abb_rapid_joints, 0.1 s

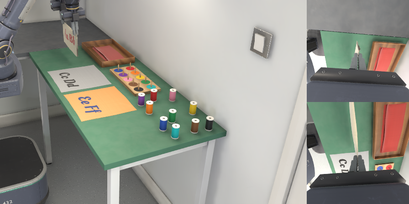R joints -21 37 14 88 -30 67 -43, 472 -16 957, 8 0 -100, 100 0 8, 2. L joints -2 23 12 97 -28 63 -64, 473 183 958, 7 0 -100, 100 0 7, 2. Torso joints 458. Base. Camera -124 -1863 1617, 45 75 -48, 88 -48 6
T_ROB_R: MoveAbsJ [-21.3,36.6,13.6,88.4,-30.0,66.5,-43.1], vmax, fine, tool0;
T_ROB_R: g_MoveTo 2.0;
T_ROB_L: MoveAbsJ [-2.0,23.2,11.7,97.2,-28.4,63.2,-64.3], vmax, fine, tool0;
T_ROB_L: g_MoveTo 2.1;
Set_torso [458.1];
Set_base [0.0,0.0,0.0];

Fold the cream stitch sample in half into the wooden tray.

T_ROB_R: MoveAbsJ [-20.6,37.7,12.3,84.6,-33.1,64.6,-44.9], vmax, fine, tool0;
T_ROB_R: g_MoveTo 3.2;
T_ROB_L: MoveAbsJ [-3.4,26.1,11.5,92.4,-30.6,60.8,-63.2], vmax, fine, tool0;
T_ROB_L: g_MoveTo 2.7;
Set_base [0.1,0.1,0.0];
